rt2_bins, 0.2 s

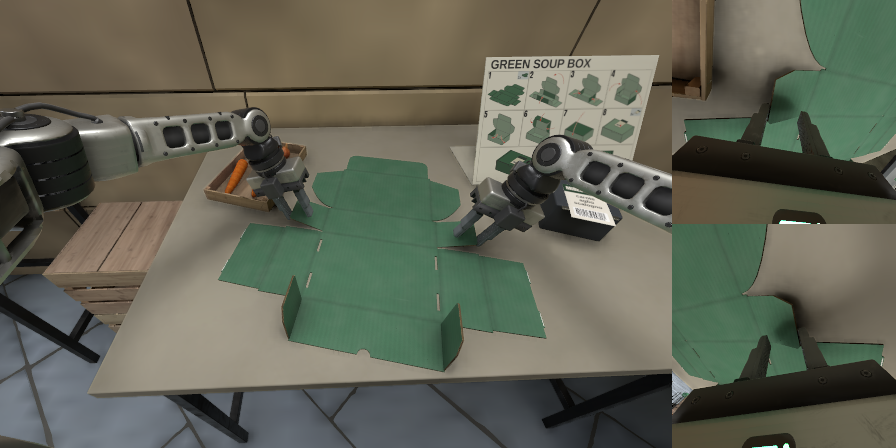R 563 -180 36, 0 36 -93, -1 -93 -36, 40. L 563 186 36, 0 -35 -94, -1 -94 35, 41. Base. Head 11 46. Camera 120 15 479, 68 13 -72, 19 -98 0

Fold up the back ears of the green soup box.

0 128 143 150 138 127 128 163 128 113 149 118 130 128 161 128 128 128 128 128
